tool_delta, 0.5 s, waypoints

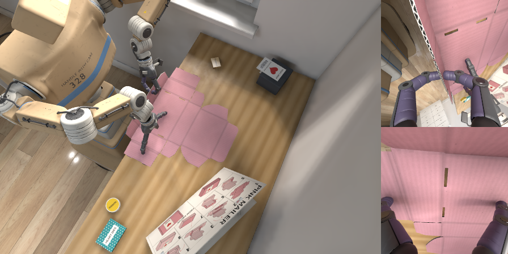R -150 1157 409, 10 99 -5, 44 0 90, 126, tips 0 -101 126, 0 104 127. L -163 1111 583, 12 85 -51, 74 -42 -53, 0, tips 0 5 129, 0 -11 130. Base. Camera 1152, 1 93 36, 100 -1 0

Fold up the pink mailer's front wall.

R522450504501501499499t500502501i500494505 L450491514500500500500t500492495i500513492 B500500500
